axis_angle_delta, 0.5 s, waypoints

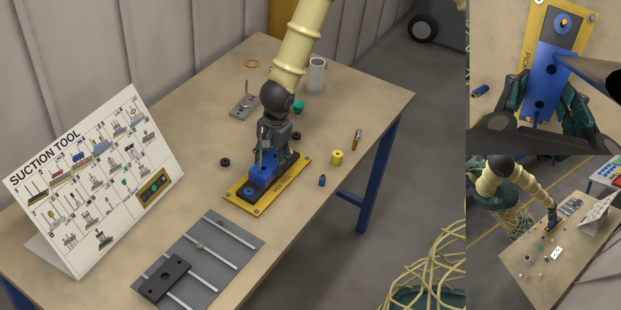R 657 -160 63, 0 0 -100, 88 -47 0, 56. Base. Camera 602 854 1058, 12 -71 -69, -99 -17 1

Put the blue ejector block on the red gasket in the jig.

position: 0.0 0.0 0.0; rotation: -0.59 -0.81 -0.06 0.5; gripper: 7.1
base: 0.0 0.0 0.0
